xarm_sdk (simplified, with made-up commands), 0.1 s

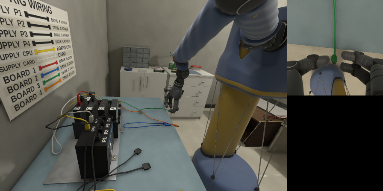R 43 -644 801, -6 -13 -99, -99 -10 7, 24, tips 0 -24 159, 15 23 160, -15 23 160. Base. Camera 786 -902 1231, -91 9 -41, 7 100 7
arm.set_servo_cartesian([43.0, -643.7, 801.4, 175.7, -6.8, -84.0])
arm.set_gripper_position(134)
arm.move_thumb(0.0, -23.8, 158.9)
arm.move_index(15.2, 22.6, 160.3)
arm.move_middle(-15.2, 22.7, 160.2)
base.move(0.0, 0.0, 0.0)

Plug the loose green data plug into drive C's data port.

arm.set_servo_cartesian([43.3, -645.3, 800.7, 168.2, -12.1, -84.8])
arm.set_gripper_position(135)
arm.move_index(15.2, 22.7, 160.3)
